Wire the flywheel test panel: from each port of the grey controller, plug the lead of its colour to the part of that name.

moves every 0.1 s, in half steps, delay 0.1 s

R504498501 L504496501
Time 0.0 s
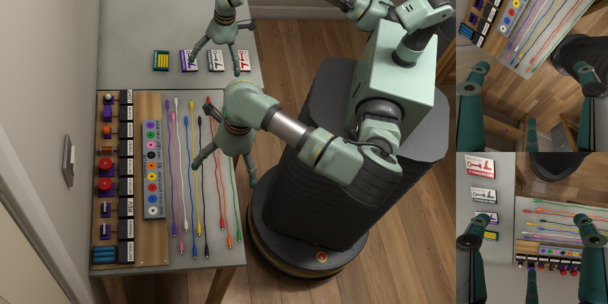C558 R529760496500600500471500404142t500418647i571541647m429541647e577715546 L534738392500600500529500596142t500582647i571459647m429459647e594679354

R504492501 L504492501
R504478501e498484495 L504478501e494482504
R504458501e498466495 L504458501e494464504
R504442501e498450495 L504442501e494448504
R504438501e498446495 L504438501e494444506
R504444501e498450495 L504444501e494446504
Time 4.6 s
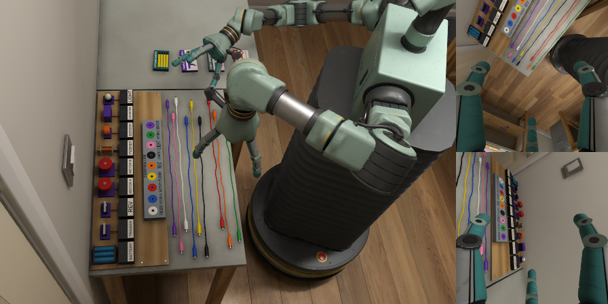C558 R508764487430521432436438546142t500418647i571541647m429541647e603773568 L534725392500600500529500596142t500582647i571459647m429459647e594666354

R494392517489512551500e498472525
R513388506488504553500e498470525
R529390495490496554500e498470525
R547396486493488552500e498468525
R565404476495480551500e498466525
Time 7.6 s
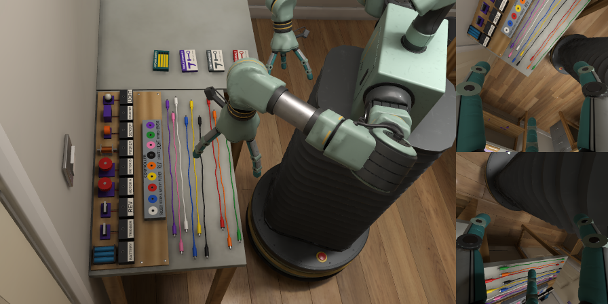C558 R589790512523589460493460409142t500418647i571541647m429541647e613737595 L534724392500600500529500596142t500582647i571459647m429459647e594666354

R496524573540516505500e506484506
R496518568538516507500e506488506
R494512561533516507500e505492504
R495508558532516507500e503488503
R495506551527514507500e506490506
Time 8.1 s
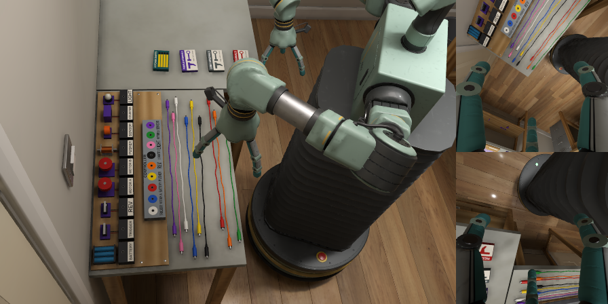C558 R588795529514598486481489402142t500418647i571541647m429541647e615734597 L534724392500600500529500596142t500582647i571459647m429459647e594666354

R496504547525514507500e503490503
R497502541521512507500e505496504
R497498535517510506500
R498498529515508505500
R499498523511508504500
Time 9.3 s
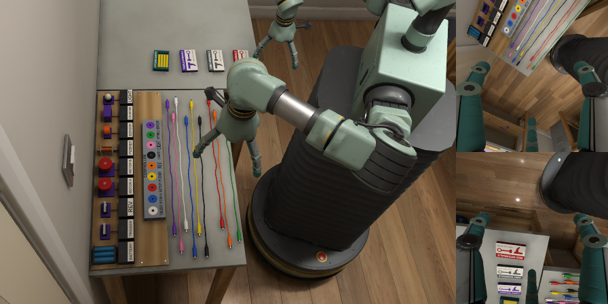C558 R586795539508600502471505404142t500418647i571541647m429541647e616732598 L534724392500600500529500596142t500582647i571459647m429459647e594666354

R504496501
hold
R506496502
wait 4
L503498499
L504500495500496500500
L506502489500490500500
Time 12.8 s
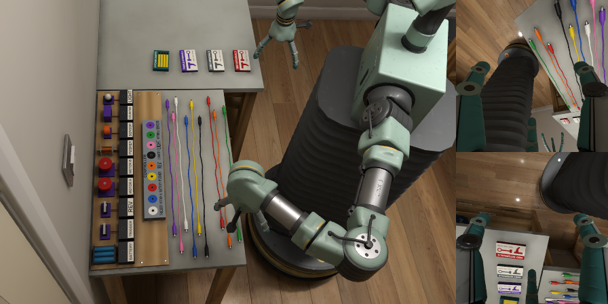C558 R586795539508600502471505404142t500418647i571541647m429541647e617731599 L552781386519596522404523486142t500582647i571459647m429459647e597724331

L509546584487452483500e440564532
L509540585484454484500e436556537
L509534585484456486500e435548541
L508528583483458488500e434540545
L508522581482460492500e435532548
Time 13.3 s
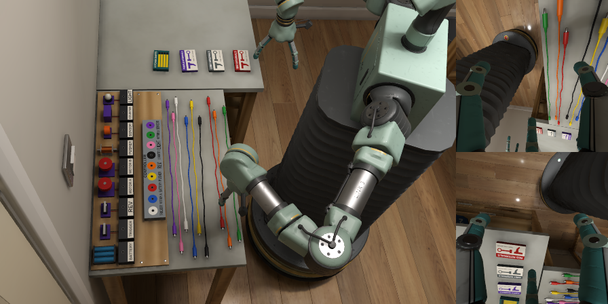C558 R586795539508600502471505404142t500418647i571541647m429541647e617731599 L554792404524595520419531451142t500582647i571459647m429459647e583736339

L509516577480462495500e433522553
L508512575480464497500e436516552
L508510568479464499500e437512555
L508506564480466502500e442508552
L508504558482468504500e443496555
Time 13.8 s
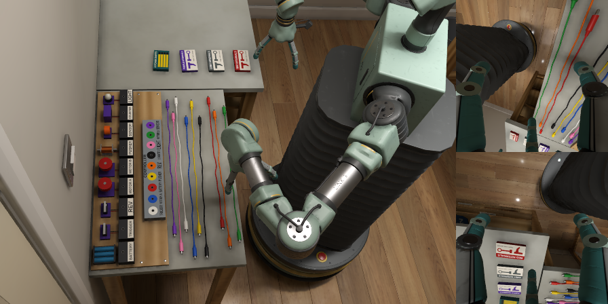C558 R586795539508600502471505404142t500418647i571541647m429541647e617731598 L555796420523597512438524426142t500582647i571459647m429459647e570740350

L507500553482470504500e446492551
L505498546483472507500e451488551
L505496540485474507500e456486548
L505496535486476510500e461486546
L504496531486476510500e464486545
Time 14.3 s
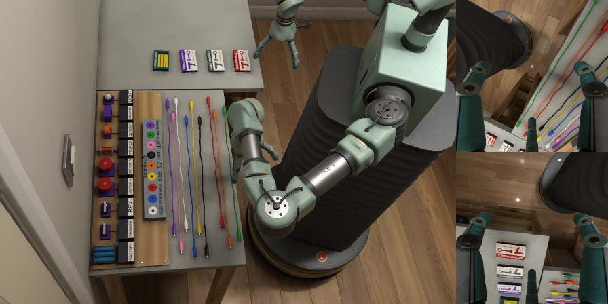C558 R586795539508600502471505404142t500418647i571541647m429541647e617731599 L556796431516599503455510411142t500582647i571459647m429459647e559737361

L504496527488478511500e469486542
L504496520489482509500e472484539
L502496518490484509500e476484534
L502494513493486508500e481484525
L501494511496488507500e485486525
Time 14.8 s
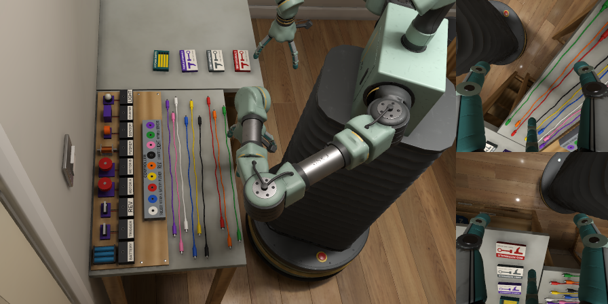C558 R586795539508600502471505404142t500418647i571541647m429541647e617731599 L556796436508600496470498405142t500582647i571459647m429459647e554734369

L501496509496492505500e487486519
L502496507496494505500e490494518
hold
hold
hold
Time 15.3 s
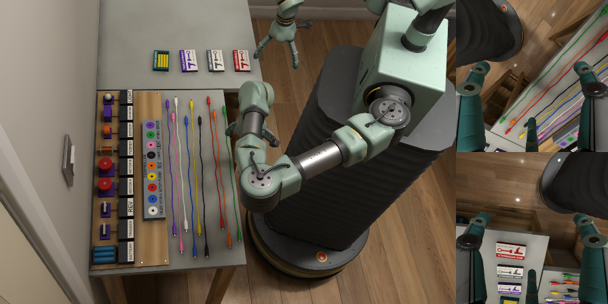C558 R586795539508600502471505404142t500418647i571541647m429541647e617731599 L556795438506600493474495404142t500582647i571459647m429459647e552732371

hold
hold
L503496499
L504496499
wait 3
B502501503
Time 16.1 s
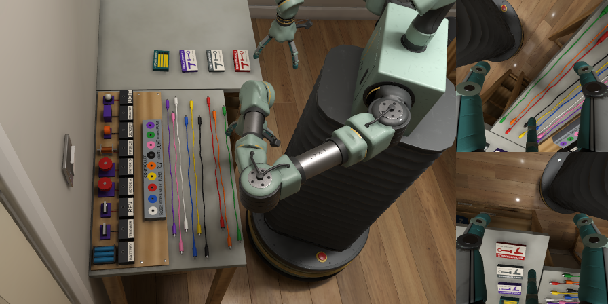C558 R586795539508600502471505404142t500418647i571541647m429541647e617731599 L556795438506600494474495404142t500582647i571459647m429459647e552732371

B509506514
B519514530
B529522546
B537527558
B542531566
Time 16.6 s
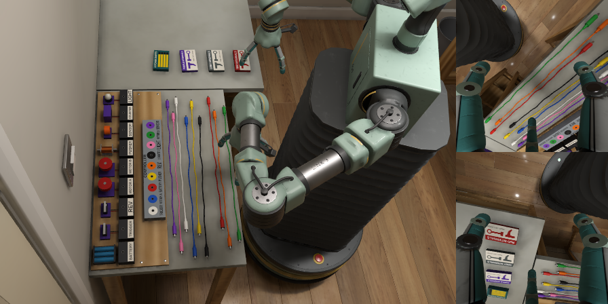C558 R564795525508600503483504402142t500418647i571541647m429541647e586731587 L547795421506600494487495401142t500582647i571459647m429459647e552732354

B543533568
B541532566
B537528560
B530523550
B521516535
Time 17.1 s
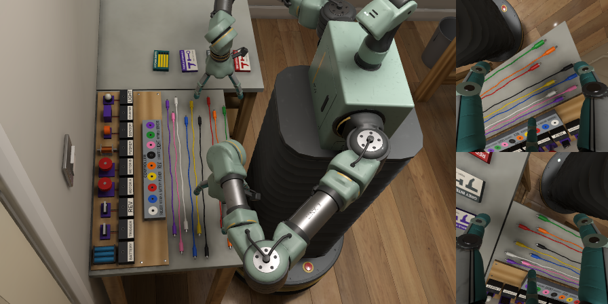C558 R529795491507600505506505400142t500418647i571541647m429541647e537731558 L536795385508600496510496401142t500582647i571459647m429459647e556732322

L504494506 B511508518
hold
hold
hold
hold
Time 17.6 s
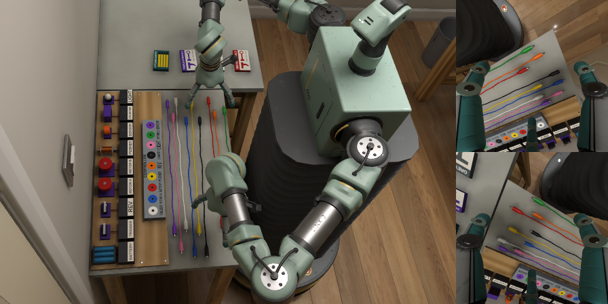C558 R526795487506600505509504401142t500418647i571541647m429541647e531731553 L536794382507600496513495401142t500582647i571459647m429459647e557732318

hold
hold
hold
hold
hold
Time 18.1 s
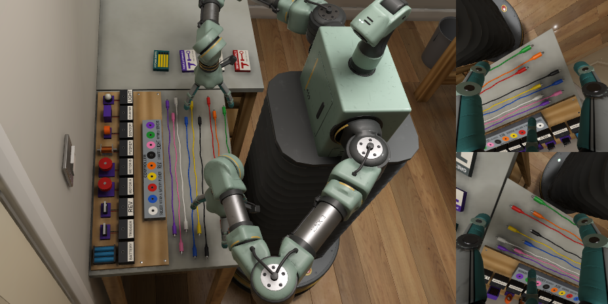C558 R525795486507600505510505401142t500418647i571541647m429541647e531731553 L535795381508600496513495401142t500582647i571459647m429459647e557732318

hold
hold
Lt500499500i498501500m502501500
Lt500496500i493504501m507504501
Lt500480505i477513506m523513506
Lt500478505i477514505m523514505
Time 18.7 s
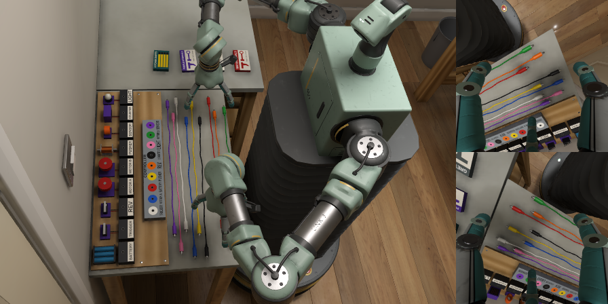C558 R525795486507600505509505401142t500418647i571541647m429541647e531731553 L536795381508600496513495401138t500579647i566462648m434462648e557732318

Lt500480504i476514503m524514503
Lt500487501i476514500m524514500
Lt500491499i477513497m523513497
Lt500492498i478513495m522513495
Lt500489497i482510496m518510496
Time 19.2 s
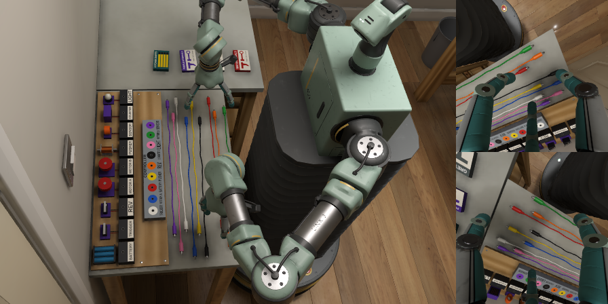C558 R525795487507600505510505401142t500418647i571541647m429541647e531731553 L536795381508600496513495401061t500551651i528484650m472484650e557732318

Lt500488496
hold
hold
Li499501499m501501499
hold
Rt500505500i497498500m503498500
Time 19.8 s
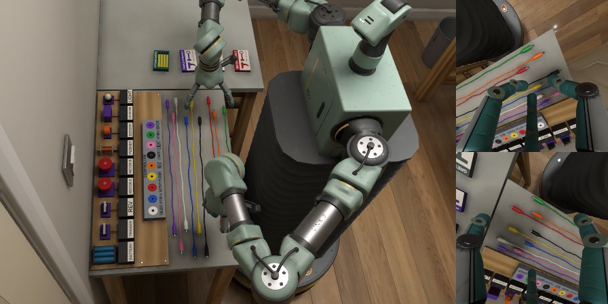C558 R525795486507600505509505401142t500418647i571541647m429541647e531731553 L536795381508600496513495401029t500538647i513492646m487493646e557732318

Rt500510502i488493503m512493503
Rt500521505i476486506m524486506
Rt500522504i476486504m524486504
Rt500518502i476486502m524486502
Rt500512500i477487499m523487499
Rt500510499i477487497m523487497
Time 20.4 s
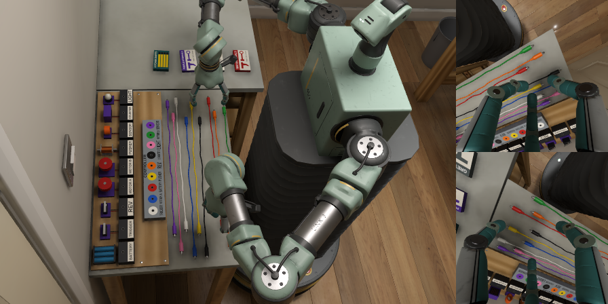C558 R525795486507600505509505401082t500446651i540523652m460523652e531731553 L536795381508600496513495401029t500538647i513493646m487493646e557732318

Rt500510497i479488495m521488495
Rt500512496i484491496m516491496
hold
hold
hold
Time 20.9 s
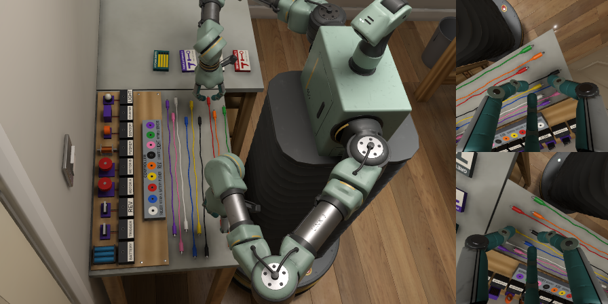C558 R525795486507600505509505401030t500462647i514508647m486508647e531731553 L536795381508600496513495401029t500538647i513493646m487493646e557732318

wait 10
R508504501 L508504501
R516512501499500502500 L515512501499500502500
R528528503499500504500 L527528503
R539540505501500504500 L537540504501500504500
R549554506500500506500 L547554505500500506500
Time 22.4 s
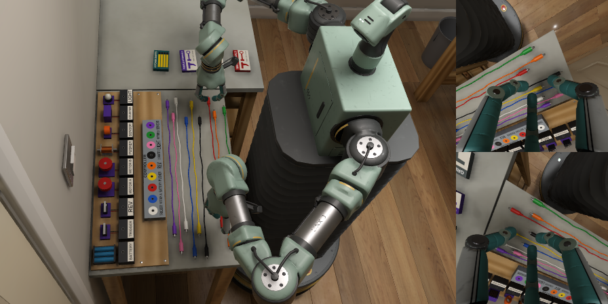C558 R528798487505600505509504401030t500462647i514508647m486508647e532735554 L538798381507600496513495401029t500538647i513493646m487493646e558735317

R554560504500500506500 L554560504499500508500
R556560504498500506500 L554562504
R551556505498500506500 L549556504500500506500
R541544503500500506500 L539544505
R531532502 L528530503499500504500
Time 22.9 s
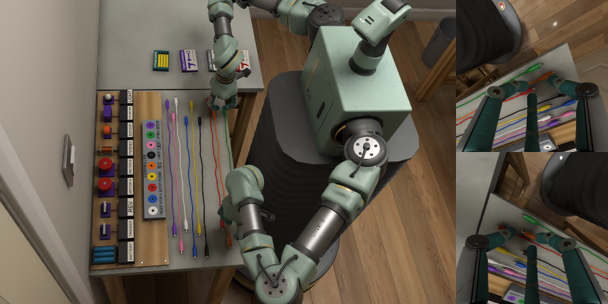C558 R539811488501600505509504401030t500462647i513508647m486508647e535745554 L549812382502600496513496401029t500538647i513493646m487493646e563744316

R516516501 L516516501
R510508501
hold
R502498501 L502498501
hold
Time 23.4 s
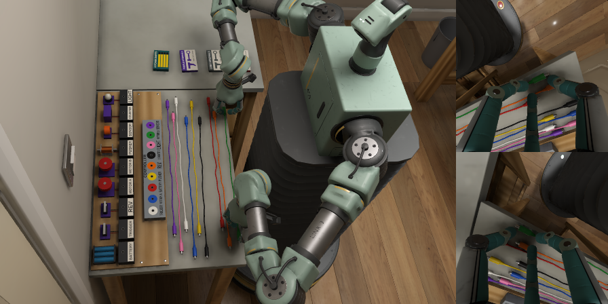C558 R542815488500600505509505401030t500462647i513508647m487508647e535747554 L551815382501600495513495401029t500538647i513493646m487493646e564746317

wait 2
R502504501
R502512501499498502500
R502520501497496501500
R501522503
R503520503500498500500
R502514501
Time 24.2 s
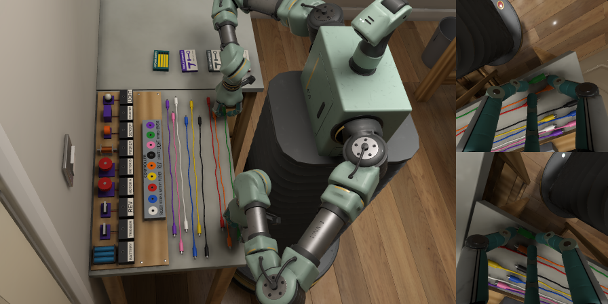C558 R542819488499600504511504401030t500462647i513508647m486508647e537749555 L551815382501600495513495401029t500538647i513493646m487493646e564746317

R502510501
R502506501
R502504501
hold
hold
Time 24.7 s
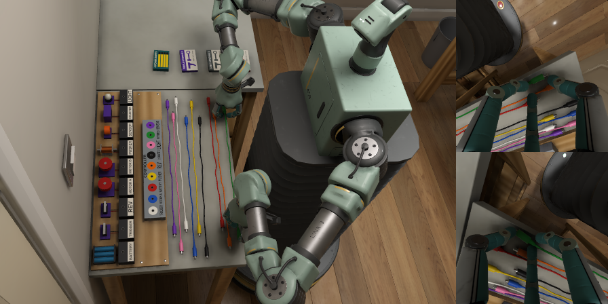C558 R542821488499600505511505401031t500461647i513508647m486508647e537750554 L551815382501600495513495401029t500538647i513493646m487493646e564746317

hold
R502498501
R501498503
hold
R501500503
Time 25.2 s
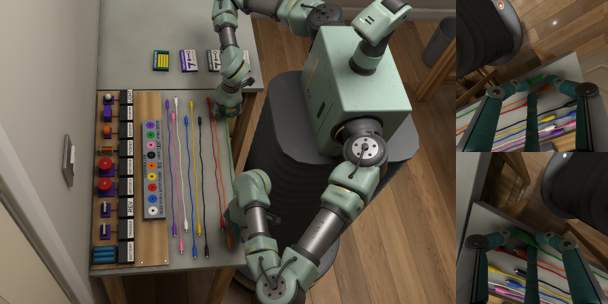C558 R541821489499600505511505401030t500462647i513508647m486508647e537750555 L551815382501600495513495401029t500538647i513493646m487493646e564746317

hold
hold
R502498501
hold
hold
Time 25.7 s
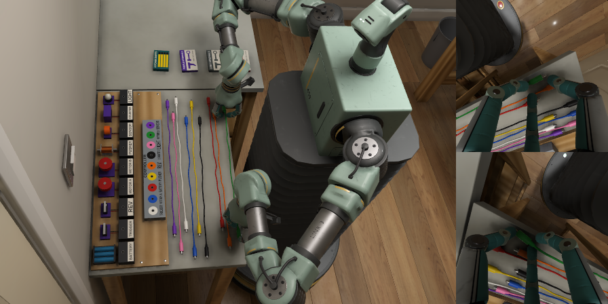C558 R541821489499600505511505401030t500462647i513508647m486508647e537750555 L551815382501600495513495401029t500538647i513493646m487493646e564746317

hold
hold
Ri496498500m504498500
hold
Ri496497500m504498500
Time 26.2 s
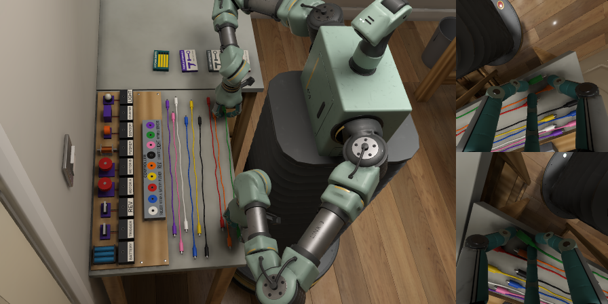C558 R541821489499600505511505401027t500462647i511507647m489507647e537750555 L551815382501600495513495401029t500538647i513493646m487493646e564746317

Rm503498500
hold
hold
hold
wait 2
R503496499508500501500
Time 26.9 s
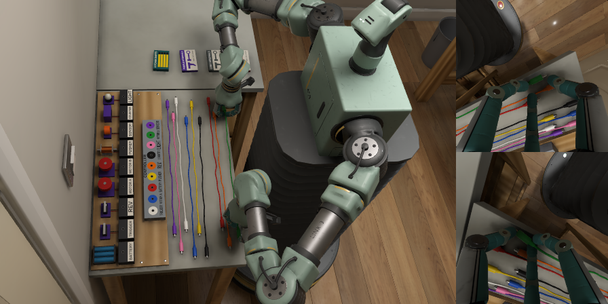C558 R541821489499600505511505401023t500462647i509505647m492505647e537750555 L551815382501600495513495401029t500538647i513493646m487493646e564746317

R503494497516500501500e463492460
R502490494528500503500
R502488494539500505500
R503488492545500505500
R503488492547500505500
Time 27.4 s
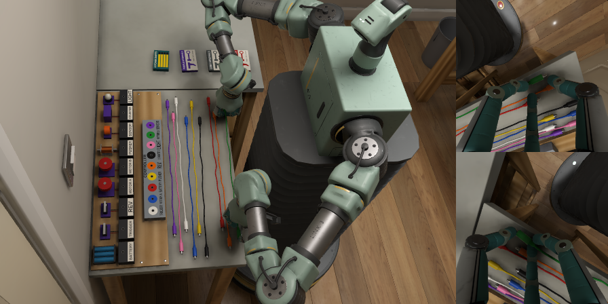C558 R541819488497595530511530405023t500462647i509505647m492505647e526748539 L551815382501600495513495401029t500538647i513493646m487493646e563746317

R503492492547500505500
R504494495547500505500
R504496495547500505500
R502496494547500505500
R502498494545500505500
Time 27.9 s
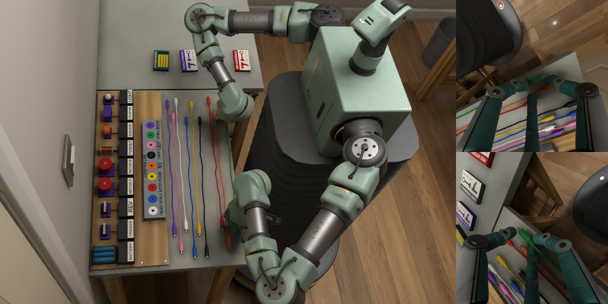C558 R542818488494581559509559420022t500462647i509505647m492505647e516747512 L551815382501600495513495401029t500538647i513493646m487493646e563746317

R504498495545500505500
R503498497537500504500
R503498499528500503500
R500498500516500503500
hold
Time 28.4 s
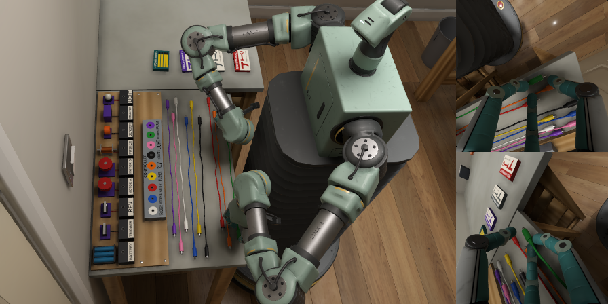C558 R542817487492562578507578438022t500462647i509505647m492505647e515748495 L551815382501600495513495401029t500538647i513493646m487493646e563746317

hold
hold
Rt500506499i496498498m503498498
Rt500504502
Rt500504502
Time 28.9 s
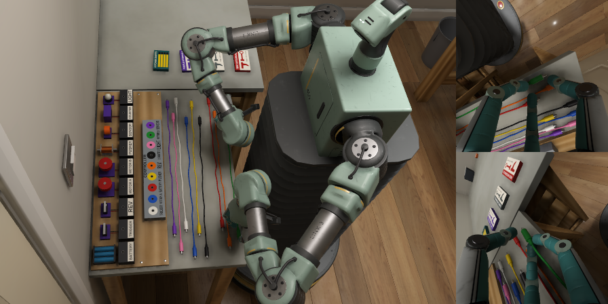C558 R542817487491562578507579439017t500466647i507504646m493504646e515748494 L551815382501600495513495401029t500538647i513493646m487493646e563746317

Rt500504502
Rt500504502
Rt500505502
Rt500507501
Rt500509499
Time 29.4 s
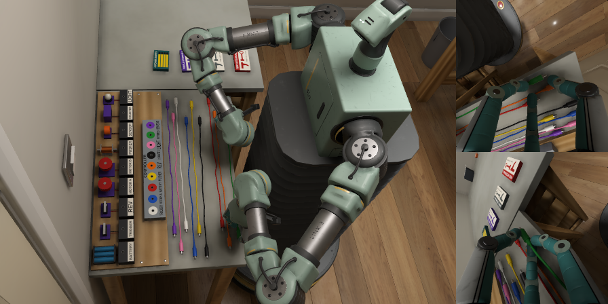C558 R542817487491562578507579438011t500473651i506503645m494503645e515748494 L551815382501600495513495401029t500538647i513493646m487493646e563746317

Rt500510498
Rt500510497
Rt500510497
Rt500511497m501499500
Rt500511497i499498500m502498500
